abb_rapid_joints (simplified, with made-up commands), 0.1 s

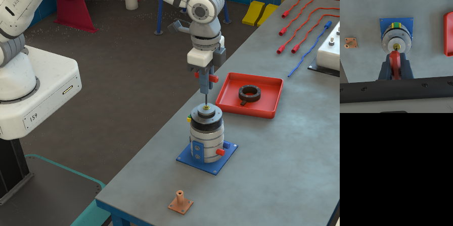R joints -9 37 75 0 69 6, 677 97 227, -1 0 -100, -5 100 0, 13. Torso joints 376. Camera 1184 -835 971, -44 66 -61, 86 51 -6
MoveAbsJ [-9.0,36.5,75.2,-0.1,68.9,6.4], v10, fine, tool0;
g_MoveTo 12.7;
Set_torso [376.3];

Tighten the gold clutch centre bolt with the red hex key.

MoveAbsJ [-9.2,36.5,75.2,-0.4,68.7,-24.5], v20, fine, tool0;
g_MoveTo 0.4;
